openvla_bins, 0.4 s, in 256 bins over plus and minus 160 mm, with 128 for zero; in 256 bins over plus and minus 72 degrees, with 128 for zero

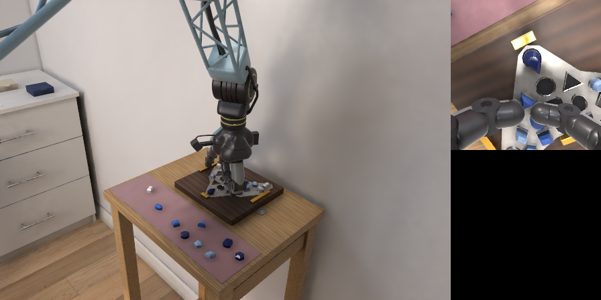R 13 96 939, -3 88 48, -27 -47 84, 5, tips 0 -14 157, 30 119 162, 0 15 159, -30 121 160. Camera 1449, 3 -88 -48

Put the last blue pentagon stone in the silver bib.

105 152 78 130 84 104 28 128 126 128 128 131 125 128 129 128 128 129 126
